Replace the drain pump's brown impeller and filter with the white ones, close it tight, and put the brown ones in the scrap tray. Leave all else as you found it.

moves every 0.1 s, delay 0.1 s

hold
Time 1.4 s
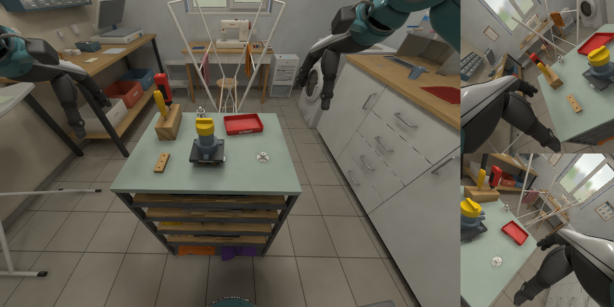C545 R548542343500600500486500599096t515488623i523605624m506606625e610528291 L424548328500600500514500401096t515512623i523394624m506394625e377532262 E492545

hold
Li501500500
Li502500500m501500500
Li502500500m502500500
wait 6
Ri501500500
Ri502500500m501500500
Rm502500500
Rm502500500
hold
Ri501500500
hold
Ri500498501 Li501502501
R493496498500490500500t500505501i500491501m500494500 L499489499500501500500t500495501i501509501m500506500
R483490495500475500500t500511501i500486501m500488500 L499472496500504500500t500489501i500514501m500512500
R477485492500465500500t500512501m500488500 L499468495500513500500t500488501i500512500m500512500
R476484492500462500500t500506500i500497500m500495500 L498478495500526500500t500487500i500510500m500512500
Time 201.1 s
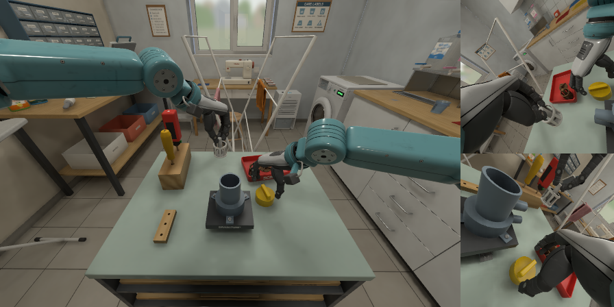C535 R526589336500600500443500582073t515503624i524591626m506591625e606538283 L492557350507599509431511429004t515463625i524442625m507445625e412508287 E500535

L512481452499517500500
L512481451499517500500
L511484453498517501500e494496494
L508501467498512501500e496499497
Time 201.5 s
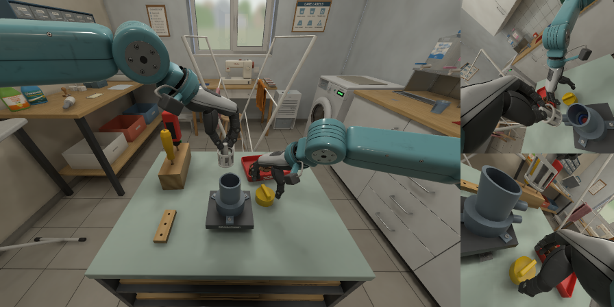C535 R526589336500600500443500582073t515503624i524591626m506591625e606538283 L496548329508599506415510448004t515463625i524442625m507445625e407505282 E500535

L505517482499507500500
L502516493
hold
hold
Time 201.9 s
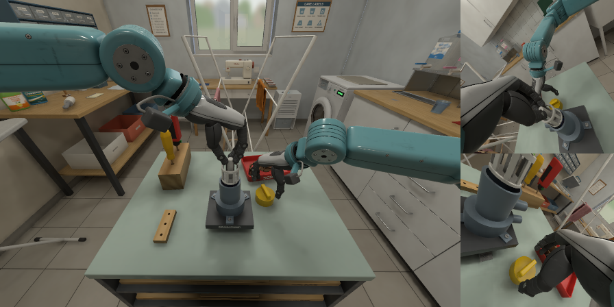C535 R527589336500600500443500582073t515503624i524591626m506591625e606538283 L499551319508600504409509459004t515463625i524442625m507445625e405506282 E500535

hold
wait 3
L500501501
L499503502
L499506502
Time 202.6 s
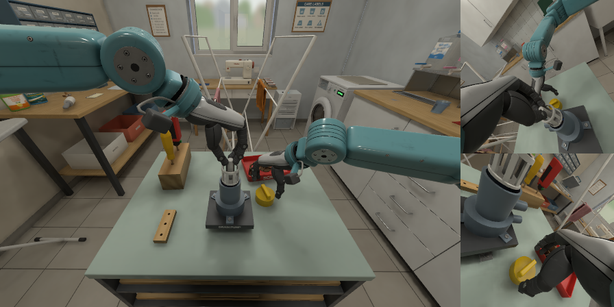C535 R527589336500600500443500582073t515503624i524591626m506591625e606538283 L499552319508600504409509459004t515463625i524442625m507445625e405506282 E500535

L500507500
L500505500
L500501500
hold
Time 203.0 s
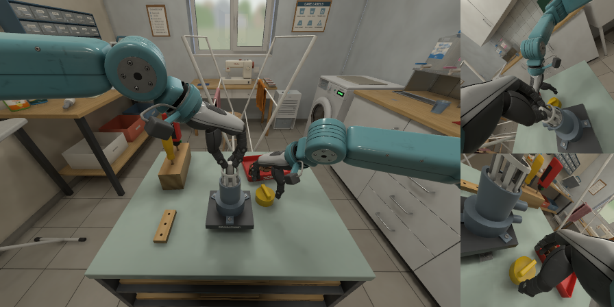C535 R526589336500600500443500582073t515503624i524591626m506591625e606538283 L498554320508600504409509459004t515463625i524442625m507445625e405507283 E500535

hold
hold
L500500500
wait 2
L500508500
L500516500
L500519500
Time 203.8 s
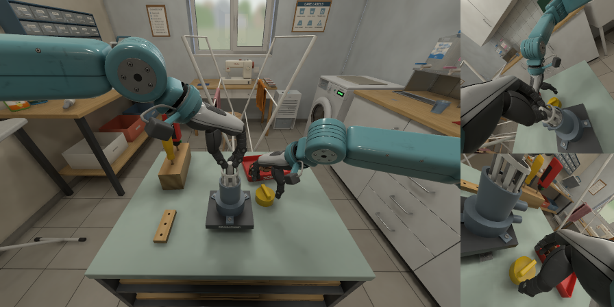C535 R526589336500600500443500582073t515503624i524591626m506591625e606538283 L498555320508600504409509459004t515463625i524442625m507445625e405508283 E500535

L500518500
L500516500e502502502
L500513500t500492498i499504499m500503499
L500508500t500497499i500501499m500501499
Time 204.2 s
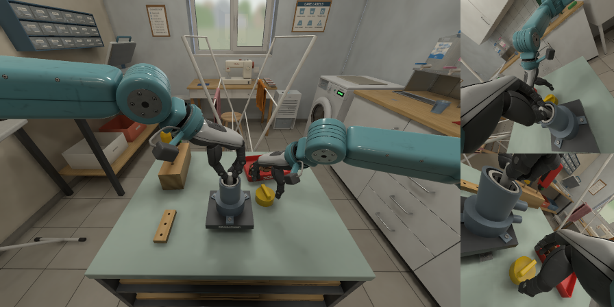C535 R526589336500600500443500582073t515503624i524591626m506591625e606538283 L498563320508600504409509459004t515463625i524442625m507445625e405510284 E500535

Lt500501500i500499500m500499500
Lt500501500i500499500m500499500
Lt500502500i500498500m500498500
Lt500503500i500498500m500497500
Lt500506500i500494500m500492500
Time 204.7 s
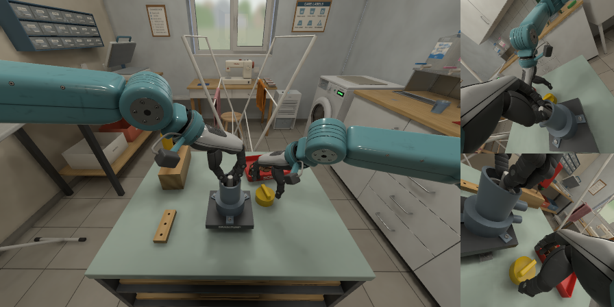C535 R526589336500600500443500582073t515503624i524591626m506591625e606538283 L498565320508600504409509459008t515464625i524440625m507443625e405510284 E500535

Lt500508500i500492500m500491500
Li500495500
Lt500506500i500499500
Lt500506500
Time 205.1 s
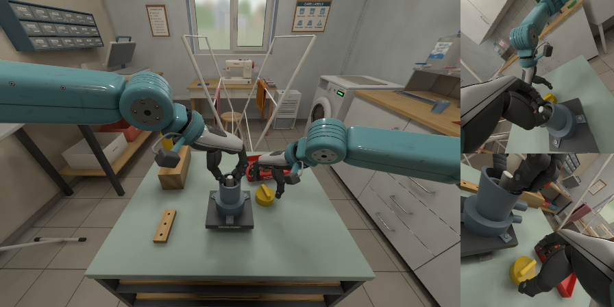C535 R526589336500600500443500582073t515503624i524591626m506591625e606538283 L498565320508600504409509459020t515469624i524433625m507435625e405510284 E500535

Lt500507500
Lt500507501m499499500
Lt500507501
Lt500508501
L499501499t500502501m500501500
Lt500497500i500502500m500504499
R500501500 Lt501493499i499504499m500505498
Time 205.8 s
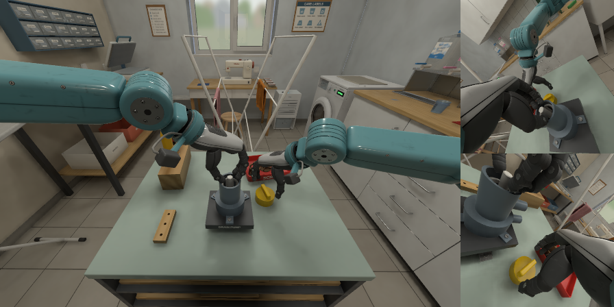C535 R526589336500600500443500582073t515503624i524591626m506591625e606538283 L499564320508600504409509459022t515470623i524433625m506433625e405510284 E500535

R500508501 Lt500504501i500500501m500499500
R500515501 Li500498500
R500518500
R500519500 Li500499500
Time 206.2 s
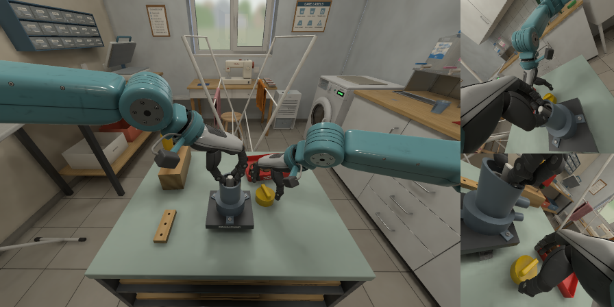C535 R526592336500600500443500582073t515503624i524591626m506591625e606540283 L498565320508600504409509459019t515468623i524434625m506435625e405510284 E500535

R500519501 Lt500506501
R500517501 Lt500507501
R500511500 Lt500507502
Lt500508502
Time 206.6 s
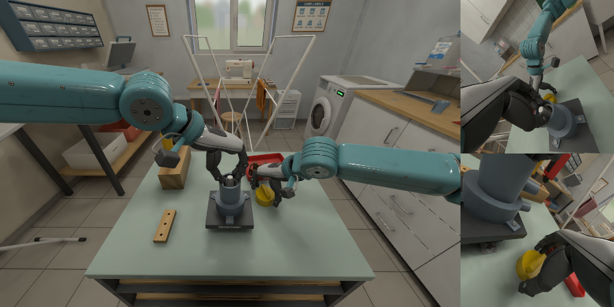C535 R527600336500600500443500582073t515503624i524591626m506591625e606544283 L498564320508600504409509459021t515469623i524433625m506434625e405510284 E500535

Lt500508502
Rt500503500i500498500m500497500 Lt500509502
Rt500505500i500496500m500495500
Rt500505500i500496500m500495500 Lt500510501
Rt500505500i500496500m500495500
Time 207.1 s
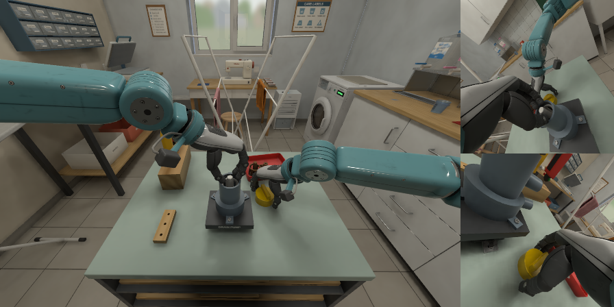C535 R527601336500600500443500582069t516505624i524589626m506589625e605544283 L499564320508600504409509459022t515470624i524433625m506434625e405510284 E500535

Rt500505500i500496500m500495500 Lt499511501
Rt500505500i500496500m500495500
Rt500505500i500496500m500495500
Rt499499500i500496500m500499500 Lt500511502
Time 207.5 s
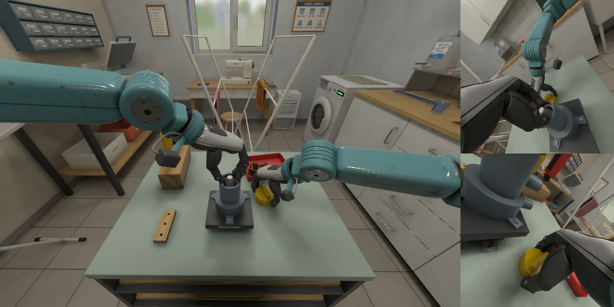C535 R527601336500600500443500582057t516511624i524584626m506582625e605544283 L499564320508600504409509459022t515471624i524433625m506434625e405510284 E500535

Ri500495500 Lt500512502
Rt499500500i500501500
Rt501516499i500495500m500493499
Rt503532495i499488499m500486497 Lt499512501
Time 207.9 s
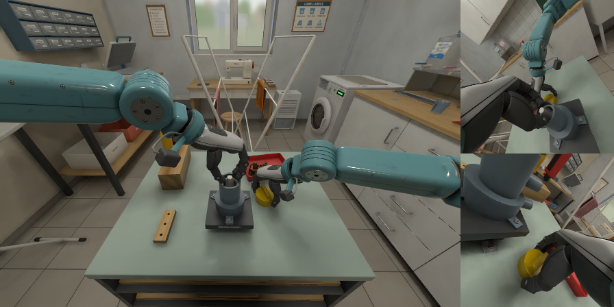C535 R527601336500600500443500582057t515510624i524582626m506582625e605544283 L499564320508600504409509459023t515471624i524433625m506434625e405510284 E500535

Rt504540490i498480497m499480495
Ri498480496 Lt499513501
Rt503539489i498478496m499478494
hold
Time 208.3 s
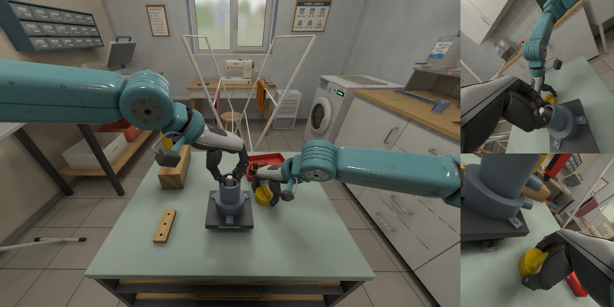C535 R527601336500600500443500582051t516514625i524580626m506581625e605544283 L499564320508600504409509459023t515472624i524433625m506434625e405510284 E500535

Rt503539488m500479494
R499497500 L497500499t500513502
R499480500 L493486500
R499460500 L486473501
R499447500e499472499 L470471504499500501500t500499500
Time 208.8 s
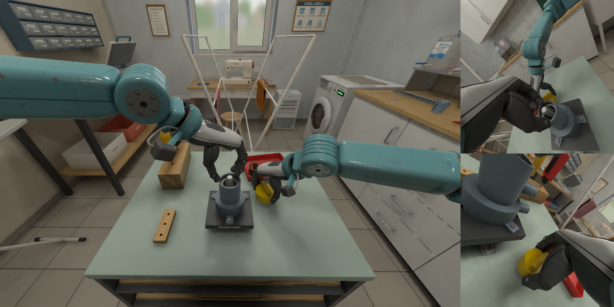C535 R526595336500600500443500582051t516514624i524580626m506580625e606543283 L497560320508600504409509459033t515482626i524433625m506434625e404510283 E500535

R499445499 L454478507499500502500t500491499
R496448497500495500500 L446483509499500502500t500490499e468507479
R492454495500488500500 L444485509499500502500
R489465493500476500500 L445484509499500503500
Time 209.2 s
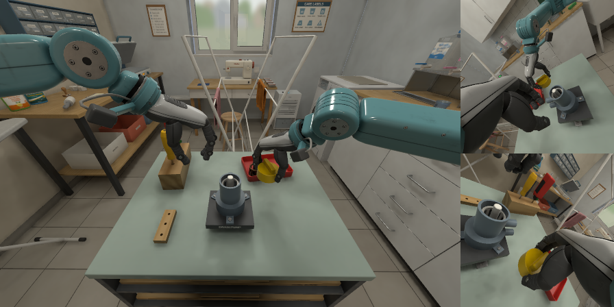C535 R525573335500600500439500579051t516514624i524580626m506580625e605532283 L478551323506600503409506458026t515475625i524433625m506434625e393512277 E500535

R488477492500464499500 L446485509498500503500
R486486492500458500500 L446485509e483506484
R484489491500456500500 L445484509499500502500e486504485
R483491489500456500500 L445484509499500503500e489503487
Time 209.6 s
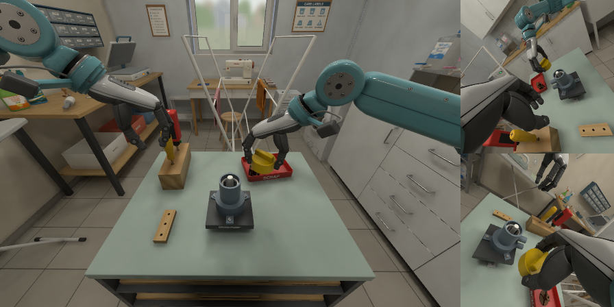C535 R520563332500600500408500538051t516514624i524580626m506580625e601531285 L454545327503600501409503458025t515473625i524433625m506434625e383516269 E500535

R483492489500456500500 L449486508499500503500e493501491
R483492489500456500500 L468491505e496501495
R483492489500456500500
R483492489500457500500 L499500501
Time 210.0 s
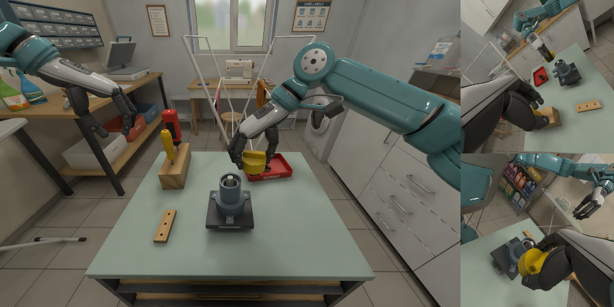C535 R512559327500600500403500474051t516514624i524580626m506580625e589533293 L437540330501600500409501459025t515473625i524433625m506434625e380517265 E500535

R483492489500457500500
R482492489501457500500e447489508
R483493489501458500500e448482503
R487495491500465499500e457481497
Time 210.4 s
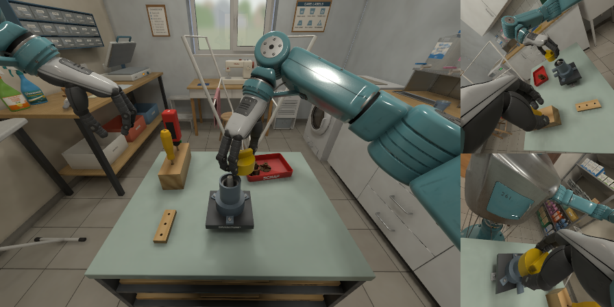C535 R505556322499600500438499421051t516514624i524580626m506580625e567531298 L436540330500600500409500459025t515473625i524433625m506434625e380517265 E500535

R491497494500473499500e465484496
R493498495500477500500e472479493
R494502496500480500500e477476490
R495514497501488500500e490494497
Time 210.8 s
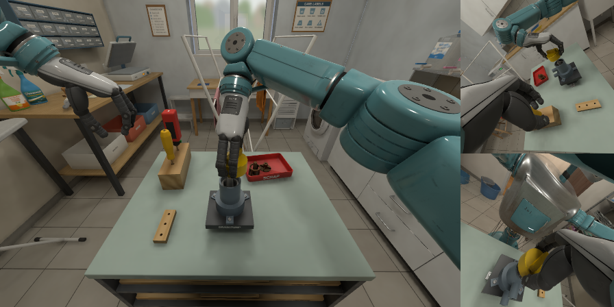C535 R501555320500600499474499403051t516514624i524580626m506580625e551523297 L437540330500600500409500458025t515473625i524433625m506434625e380517265 E500535

R496523498501495500500e501510503
R498517499e504510503
R499505500e502501500
hold
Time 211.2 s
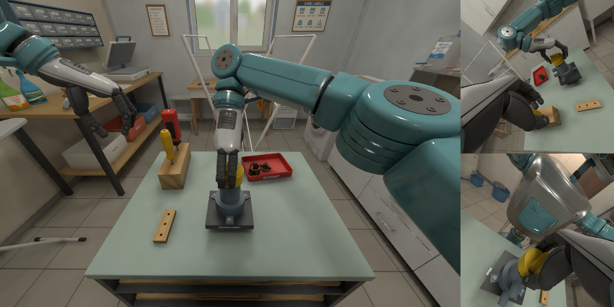C535 R499561319500600500482500402051t516514624i524580626m506580625e549523296 L437540330500600500409500458025t515473625i524433625m506434625e380517265 E500535

hold
hold
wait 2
R500500500
L500500500
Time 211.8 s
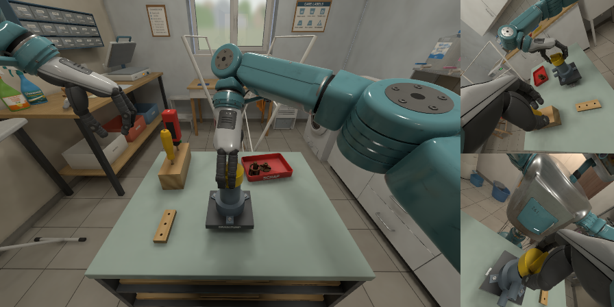C535 R499561319500600500482500402051t516514624i524580626m506580625e549522296 L437540330500600500409500458025t515473625i524433625m506434625e380517265 E500535

R500501501
R500503501
R499504502
R499504502
hold
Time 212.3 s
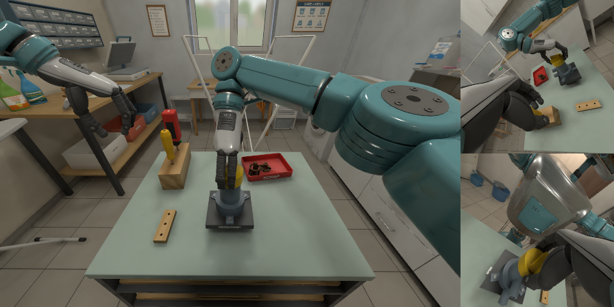C535 R499562319500600500482500402051t516514624i524580626m506580625e549523296 L437540330500600500409500458025t515473625i524433625m506434625e380517265 E500535

hold
R500502500
R500505500
hold
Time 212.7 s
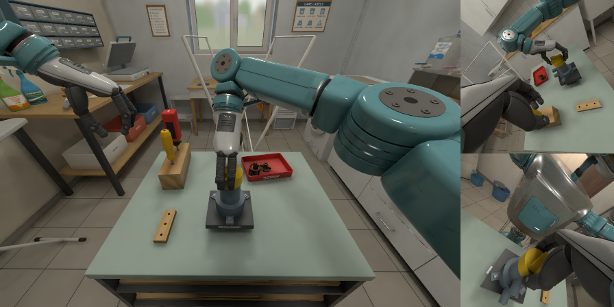C535 R499563320500600500482500402051t516514624i524580626m506580625e549524297 L437539330500600500409500458025t515473625i524433625m506434625e380517265 E500535

R500502500
L500500500
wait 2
R500500499500522500500
R500499498500544500500e551493501
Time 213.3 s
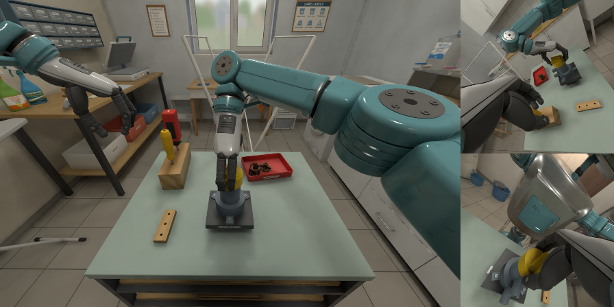C535 R499564320501600500479500402051t516514624i524580626m506580625e549524297 L437540330500600500409500458025t515473625i524433625m506434625e380517265 E500535

R500499498500553501500e561496498
R500499498500553501500
R499499499500553501500
R499499499500554500500e545481483
